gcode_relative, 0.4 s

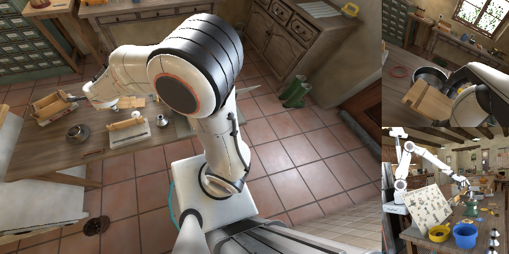R 563 390 154, 15 18 -97, 99 -10 14, 64, tips 20 20 177, 34 105 178, 9 106 178, -14 60 80, -31 59 72. Base. Camera 3 140 739, 46 -13 -88, -27 -96 0

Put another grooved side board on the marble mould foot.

G91 G1 X-97.8 Y-8.4 Z-5.8 A-1.3 B1.2 C2.3 S49.4
